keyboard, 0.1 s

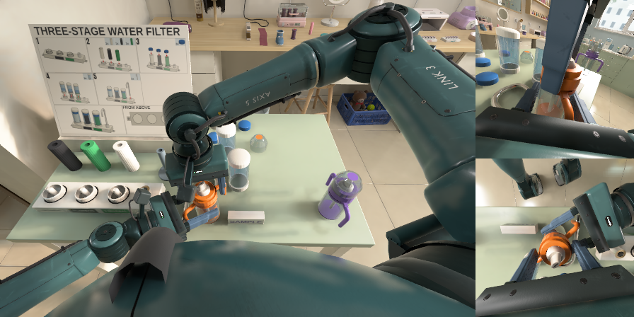R -75 411 250, 2 100 0, -97 2 -22, 67. L -75 459 249, 84 18 51, 52 -1 -85, 57. Base. Head -19 50. Camera 518, 0 76 65, 100 0 0

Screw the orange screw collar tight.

R> x40 L> x9
